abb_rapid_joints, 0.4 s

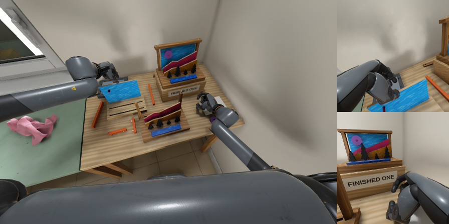R joints -11 37 -24 108 -1 -22 81, 548 -210 48, 40 57 -72, 91 -37 20, 11, tips 18 27 108, 26 65 109, 6 44 75, -13 41 66. L joints 54 79 -72 116 34 -47 94, 628 230 189, 17 -23 -96, -96 -24 -11, 18, tips 17 -30 124, 25 -64 125, 6 -64 125, -13 -40 67. Torso joints 633. Base. Head -4 57. Camera 119 -5 634, 54 -4 -84, -8 -100 0
T_ROB_R: MoveAbsJ [-10.5,37.1,-24.1,108.2,-0.5,-21.9,81.0], vmax, fine, tool0;
T_ROB_R: g_MoveTo 10.9;
T_ROB_R: Set_thumb [17.5,27.1,107.8];
T_ROB_R: Set_index [25.6,65.4,109.0];
T_ROB_R: Set_middle [5.6,43.5,74.6];
T_ROB_R: Set_ring [-13.2,40.7,66.2];
T_ROB_L: MoveAbsJ [53.6,79.2,-71.5,116.4,33.5,-46.5,94.1], vmax, fine, tool0;
T_ROB_L: g_MoveTo 18.0;
T_ROB_L: Set_thumb [16.6,-29.7,123.8];
T_ROB_L: Set_index [25.1,-64.4,125.3];
T_ROB_L: Set_middle [5.6,-64.1,124.7];
T_ROB_L: Set_ring [-13.1,-40.5,66.9];
Set_torso [633.1];
Set_base [0.0,0.0,0.0];
Set_head [-4.3,57.5];

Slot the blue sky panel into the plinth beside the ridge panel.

T_ROB_R: Set_thumb [17.5,27.0,107.8];
T_ROB_R: Set_index [25.3,65.4,109.0];
T_ROB_R: Set_middle [5.6,43.7,74.3];
T_ROB_R: Set_ring [-13.3,40.6,66.3];
T_ROB_L: MoveAbsJ [51.7,77.6,-71.9,114.9,30.3,-45.9,95.2], vmax, fine, tool0;
T_ROB_L: Set_thumb [16.7,-29.7,123.8];
T_ROB_L: Set_index [24.8,-64.5,125.2];
T_ROB_L: Set_ring [-13.2,-40.5,67.0];
